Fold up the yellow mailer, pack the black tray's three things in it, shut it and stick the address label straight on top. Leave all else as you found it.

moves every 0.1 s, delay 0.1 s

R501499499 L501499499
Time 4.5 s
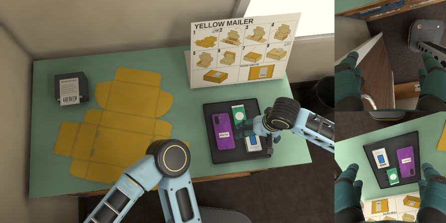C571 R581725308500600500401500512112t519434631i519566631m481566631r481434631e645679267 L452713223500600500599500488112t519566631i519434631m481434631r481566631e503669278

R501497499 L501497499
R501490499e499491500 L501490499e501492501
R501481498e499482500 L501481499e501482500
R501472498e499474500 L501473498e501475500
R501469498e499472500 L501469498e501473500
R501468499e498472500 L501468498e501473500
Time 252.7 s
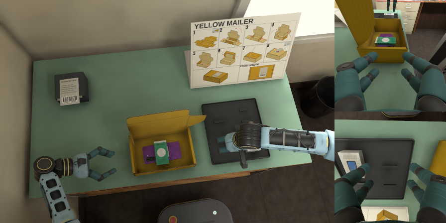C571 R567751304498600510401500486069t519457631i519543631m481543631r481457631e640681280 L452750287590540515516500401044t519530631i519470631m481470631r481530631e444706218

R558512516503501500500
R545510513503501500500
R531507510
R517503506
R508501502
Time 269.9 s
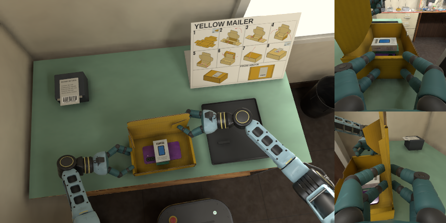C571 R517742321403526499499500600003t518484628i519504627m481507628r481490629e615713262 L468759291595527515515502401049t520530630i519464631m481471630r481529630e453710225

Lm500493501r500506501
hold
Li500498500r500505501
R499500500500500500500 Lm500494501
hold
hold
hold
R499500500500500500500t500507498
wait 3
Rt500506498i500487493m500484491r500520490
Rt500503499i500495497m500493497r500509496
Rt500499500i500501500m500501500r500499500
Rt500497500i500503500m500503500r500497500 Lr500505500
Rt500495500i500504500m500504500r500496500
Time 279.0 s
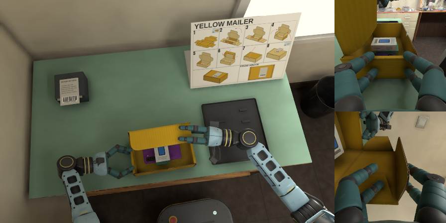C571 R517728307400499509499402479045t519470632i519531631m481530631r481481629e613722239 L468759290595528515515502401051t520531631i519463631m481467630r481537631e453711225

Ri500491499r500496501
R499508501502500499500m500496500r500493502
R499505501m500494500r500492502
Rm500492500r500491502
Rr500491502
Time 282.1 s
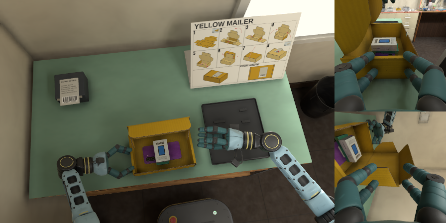C571 R533724305401512509488401505052t519466632i519534631m481534632r481466631e631717239 L468759290595528515515502401051t520531631i519463631m481467630r481537631e453711225

R493469520481503491500
R492467521479503490500
R490468521478503490500
R488469521478504490500
R487471520478504489500
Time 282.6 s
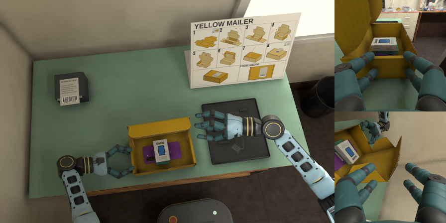C571 R530712313404527507476408532054t519465632i519535631m481535631r481465631e632711255 L468759290595528515515502401051t520531631i519464631m481468630r481537631e453711224

R487474518478504489500
R486477517478505489500
R485481515479505489500
R484484514479505489500
R484488513479505489500
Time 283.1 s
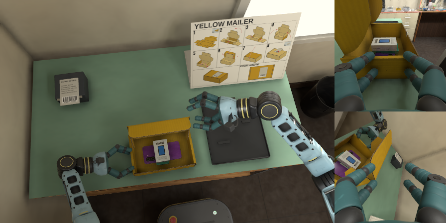C571 R524702320410543501466428560054t519465632i519535631m481535631r481465631e624704271 L468759290595528515515502401051t520531631i519464631m481468630r481537631e453711224

R483492511479506488500
R482496509480506487500
R480498507481508487500
R478499505482509487500
R477500504483511486500
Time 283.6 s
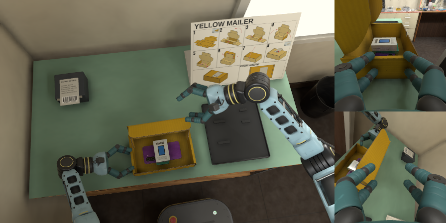C571 R517700324419558494462455581054t519465632i519535631m481535631r481465631e613696281 L468759290595528515515502401051t520531631i519464631m481468630r481538631e453711224

R476501503484511486500
R476501503485512485500
R475502502485512485500
R475502501486513485500
R475503501486513485500
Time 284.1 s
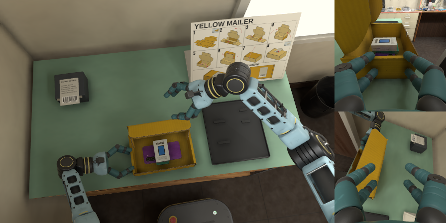C571 R509701325430570491468481593054t519465632i519535631m481535631r481465631e603689286 L468759290595527515515502401051t520531631i519464631m481468630r481538631e453711224

R476505501486512485500
R479508501486511486500
R486520497488508490500
R494531492491505494500
R501533481493502497500
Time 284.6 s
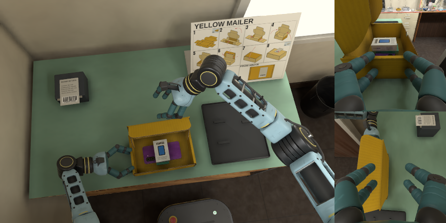C571 R500704325443581485482506598054t519465632i519535631m481535631r481465631e589681288 L468759291595527515515502401051t520531631i519464631m481468630r481538631e453711224

R505527469495500499500
R507519460496500499500
R508516455496500499500
R507519455496500499500e521525488
R506524457496499500500r500498500
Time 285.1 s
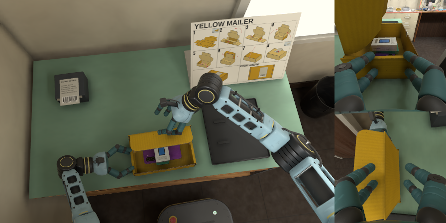C571 R501715313445581480485514598054t519465632i519535631m481535631r481466631e593690284 L468759291595527515515502401051t520531631i519464631m481468630r481538631e453711224

R506529460497499500500
R506532463499499500500r500497500
R505532467506500501500
R504531471513500502500
R504525477519500503500
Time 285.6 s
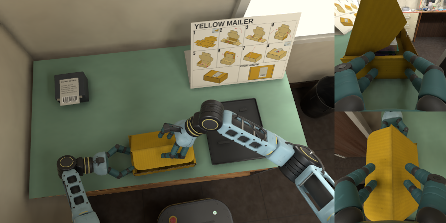C571 R504726296445581479485515598054t519465632i519535631m481535631r481465631e601700278 L468759291595527515515502401051t520531631i519464631m481468630r481538631e453710225

R503518482522499503500
R502513488523499504500
R501511492523500504500
R500511496523500504500r500502500
R500513499521500503500
